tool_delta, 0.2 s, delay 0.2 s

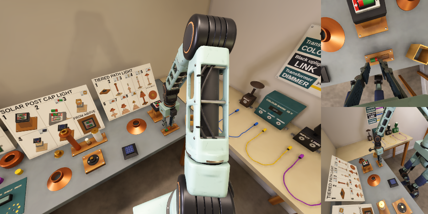R 47 670 521, -1 100 0, 85 0 52, 34. Base. Camera 744, 0 70 71, 100 0 0

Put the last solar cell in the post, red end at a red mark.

R500500510500500500500 B500500500
